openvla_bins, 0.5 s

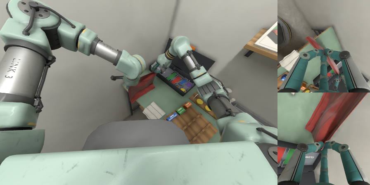R 117 -159 697, -41 37 83, -60 -80 6, 0, tips 0 -8 143, 6 6 143, -5 5 142. L -54 -60 603, -15 16 98, -59 -81 5, 0, tips 0 9 145, 5 -5 144, -5 -3 144. Base. Head -3 56. Camera 1491, 0 -55 -83

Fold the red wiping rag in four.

115 127 156 129 126 129 34 128 128 128 128 128 128 128 128 128 115 127 155 130 127 129 46 128 128 128 128 128 128 128 128 128 128 128 128 128 128
